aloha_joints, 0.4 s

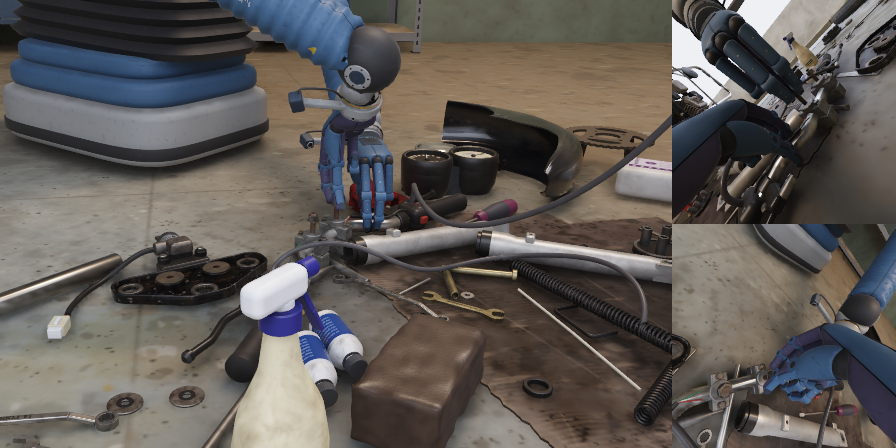R joints 69 29 -74 52 93 -77 -122, 757 -286 94, 4 -7 -100, -71 70 -8, 16, tips 14 21 144, 23 53 142, 6 52 142, -9 31 70. L joints 52 -1 -63 44 -2 1 31, 777 -216 33, 30 -32 -90, -63 64 -44, 19, tips 15 -26 144, 23 -61 143, 7 -58 143, -9 -36 58. Torso joints 74. Camera 1291 -1135 442, -50 79 -37, 84 54 3
[0.912, -0.021, -1.099, 0.760, -0.029, 0.020, 0.532, 0.16, 0.015, -0.026, 0.144, 0.023, -0.061, 0.143, 0.007, -0.058, 0.143, -0.009, -0.036, 0.058, 1.201, 0.509, -1.292, 0.908, 1.631, -1.344, -2.123, 0.14, 0.014, 0.021, 0.144, 0.023, 0.053, 0.142, 0.006, 0.052, 0.142, -0.009, 0.031, 0.070, 0.074]

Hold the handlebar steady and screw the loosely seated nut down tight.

[0.916, -0.020, -1.109, 0.757, -0.026, 0.025, 0.537, 0.03, 0.015, -0.047, 0.143, 0.021, -0.045, 0.137, 0.006, -0.049, 0.139, -0.009, -0.035, 0.058, 1.098, 0.614, -1.190, 1.077, 1.629, -0.980, -1.445, 0.00, 0.015, 0.041, 0.144, 0.022, 0.048, 0.140, 0.006, 0.045, 0.138, -0.009, 0.031, 0.066, 0.074]
